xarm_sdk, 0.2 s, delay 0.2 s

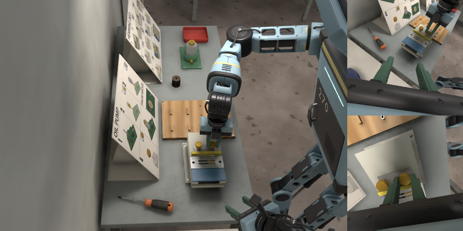R 451 -33 101, 1 2 -100, -100 9 0, 23. L 429 281 218, 37 -73 -58, -89 -46 0, 50. Base. Camera 667 791 1193, -5 -66 -75, -100 5 3
right.set_servo_cartesian([451.3, -33.4, 100.8, -179.7, 1.2, -95.3])
right.set_gripper_position(179)
left.set_servo_cartesian([428.8, 280.8, 218.4, 179.6, -54.8, -62.3])
left.set_gripper_position(388)
base.move(0.0, 0.0, 0.0)

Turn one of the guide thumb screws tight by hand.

right.set_servo_cartesian([451.0, -36.5, 100.9, -180.6, 0.2, -150.2])
right.set_gripper_position(0)
left.set_servo_cartesian([428.6, 280.3, 218.9, 179.6, -54.8, -62.3])
base.move(-0.1, -0.2, 0.0)
